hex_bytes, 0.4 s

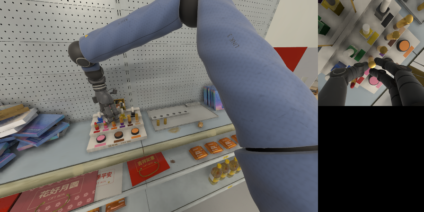R -278 354 502, 8 100 -1, 80 -7 -59, 5, tips 0 -16 176, 15 17 178, -15 6 175. Base. Head -18 28. Camera 451, 0 47 88, 100 0 0

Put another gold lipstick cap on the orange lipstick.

8078067F2800800800F4A80076882F8008D185180081B7FF800800800800800
